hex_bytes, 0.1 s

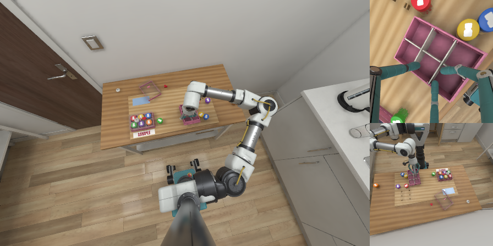R 10 813 381, -7 97 23, 22 24 -95, 40, tips 0 -32 199, 17 18 197, -15 17 196. Base. Camera 896, 0 93 36, 100 0 0

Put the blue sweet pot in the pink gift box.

90A79780A82B81D7F684580080080081B8038027E7809801800800800
